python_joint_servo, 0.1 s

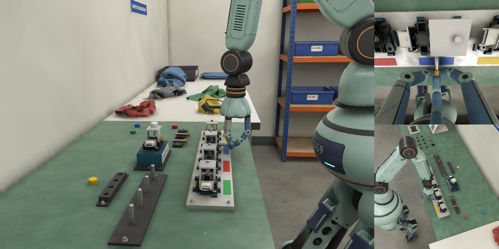R joints 22 29 135 23 9 91, 294 -128 33, 1 1 -100, -72 -70 -1, 6, tips 0 -14 147, 13 8 147, -3 2 142. Torso joints 278. Base. Camera 576 793 364, -14 -95 -27, -99 15 -2
arm.servo_j([0.383, 0.507, 2.359, 0.400, 0.153, 1.593])
arm.gripper.move(0.006)
arm.move_thumb(0.000, -0.014, 0.147)
arm.move_index(0.013, 0.008, 0.147)
arm.move_middle(-0.003, 0.002, 0.142)
torso.move(0.278)
base.move(0.000, 0.000, 0.000)

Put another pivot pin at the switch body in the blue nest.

arm.servo_j([0.381, 0.509, 2.348, 0.379, 0.161, 1.616])
arm.gripper.move(0.000)
arm.move_thumb(0.000, -0.003, 0.142)
arm.move_index(0.002, -0.006, 0.139)
arm.move_middle(-0.001, 0.001, 0.140)
